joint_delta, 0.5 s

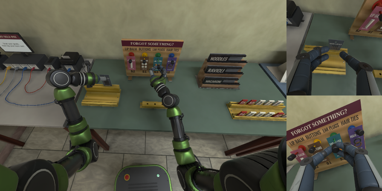R joints -10 0 117 52 -27 58, 667 -120 211, 99 -13 -2, -13 -96 -26, 8, tips 0 -13 144, 12 12 146, -12 13 146. L joints 14 18 126 55 -105 89, 604 228 203, 71 -7 -71, -9 -100 0, 27, tips 0 23 145, 12 -21 146, -12 -21 146. Torso joints 506. Base. Head -3 54. Camera 107 -3 703, 59 -3 -81, -5 -100 0

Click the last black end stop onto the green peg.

R500522476483505509492t500519491i500484493m500481492 Lt500500500i500501500m500500500 B500500500
